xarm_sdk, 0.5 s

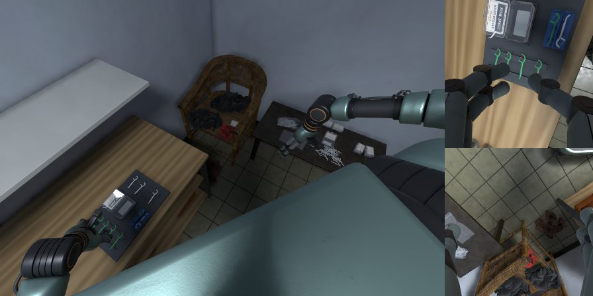R 348 -479 215, 0 1 -100, 0 100 1, 126, tips 0 -75 146, 12 74 147, -12 74 147. L 350 325 207, 41 13 -90, -65 -66 -39, 19, tips 0 19 145, 12 -18 146, -12 -18 146. Base. Head -24 58. Camera 117 -33 841, 49 -21 -85, -40 -92 0
right.set_servo_cartesian([347.7, -478.9, 214.9, 179.7, -0.2, -180.0])
right.set_gripper_position(850)
right.move_thumb(0.0, -74.9, 145.6)
right.move_index(11.5, 73.6, 146.7)
right.move_middle(-11.5, 73.6, 146.7)
left.set_servo_cartesian([350.2, 324.6, 207.1, -156.8, -10.4, -49.1])
left.set_gripper_position(130)
left.move_thumb(0.0, 18.7, 145.4)
left.move_index(11.5, -17.9, 146.3)
left.move_middle(-11.5, -17.6, 146.3)
base.move(0.0, 0.0, 0.0)
head.move(-23.5, 57.8)

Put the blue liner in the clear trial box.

right.set_servo_cartesian([346.2, -477.2, 216.6, 179.9, -0.2, -180.0])
left.set_servo_cartesian([349.6, 326.3, 206.6, -156.9, -10.6, -49.1])
left.set_gripper_position(135)
left.move_thumb(0.0, 19.3, 145.1)
left.move_index(11.5, -18.2, 146.4)
left.move_middle(-11.5, -17.9, 146.4)
base.move(2.8, -34.9, -4.8)
